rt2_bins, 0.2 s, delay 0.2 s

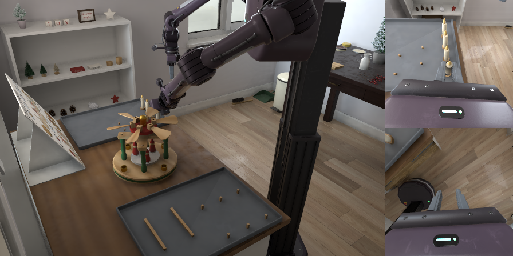R 390 -539 119, 0 0 -100, -1 -100 0, 34. L 459 -234 70, 27 -71 -64, -93 -36 0, 14. Base. Camera 410 1108 747, -7 -86 -50, -100 7 2

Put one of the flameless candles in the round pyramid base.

0 128 128 128 128 128 128 176 129 129 164 128 128 128 254 128 128 128
